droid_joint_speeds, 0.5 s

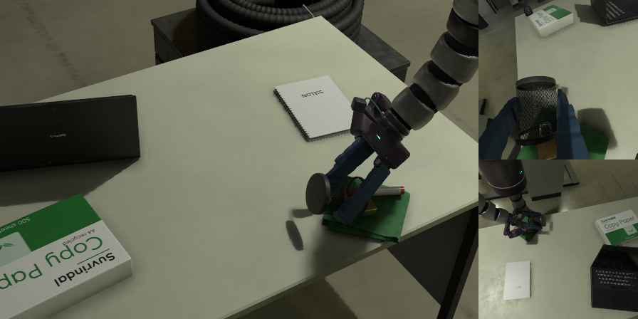R joints 49 26 12 24 64 15 17, 467 -235 60, 60 46 -66, 52 -85 -11, 85. Torso joints 314. Camera 373 873 1127, 18 -72 -67, -97 -26 2

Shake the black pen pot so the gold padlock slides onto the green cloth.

[0.00, 0.00, 0.01, 0.00, 0.01, -0.01, 0.02, 0.35, 0.000]
